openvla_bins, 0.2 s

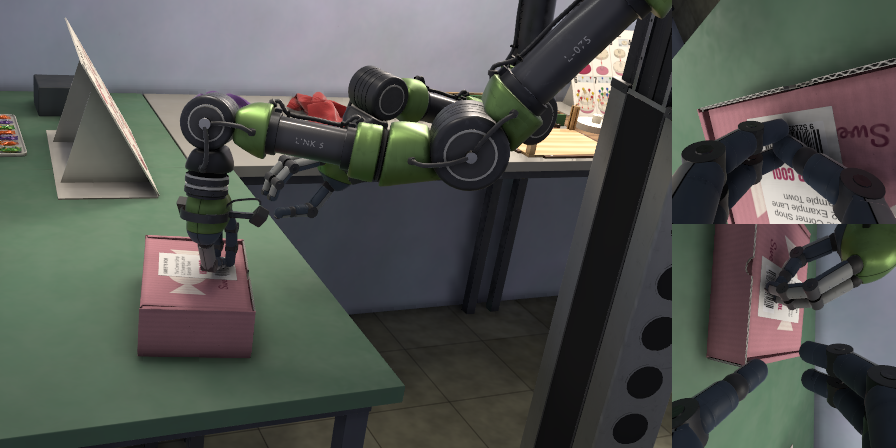R -91 -37 1350, -81 53 -24, -32 -75 -58, 24, tips 0 -21 146, 12 20 147, -12 20 146. L -173 55 1279, 4 62 78, -22 77 -60, 0, tips 0 1 144, 12 -5 147, -12 -5 147. Base. Camera 650, 13 -91 -38

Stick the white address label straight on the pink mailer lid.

128 128 128 128 128 128 48 128 128 128 128 128 128 128 128 128 128 121 123 128 128 128 0 128 128 128 128 128 128 128 128 128 128 128 128
